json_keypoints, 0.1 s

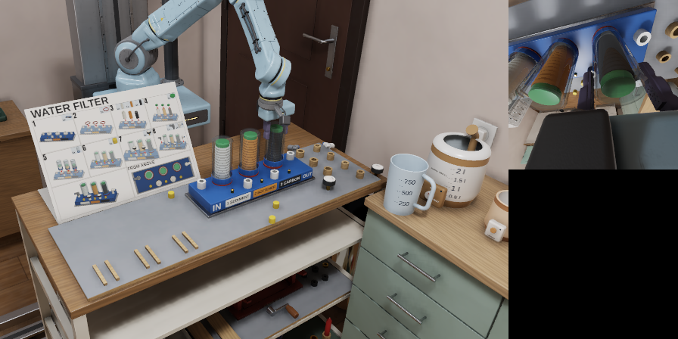R 564 173 960, -1 0 -100, -2 100 0, 57. Base. Camera 1548 -616 1584, -69 52 -51, 58 81 5
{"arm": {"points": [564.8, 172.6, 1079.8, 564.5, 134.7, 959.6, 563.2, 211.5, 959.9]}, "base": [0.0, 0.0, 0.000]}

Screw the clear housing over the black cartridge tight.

{"arm": {"points": [565.7, 172.9, 1079.8, 565.6, 127.5, 959.6, 564.0, 219.3, 960.0]}}
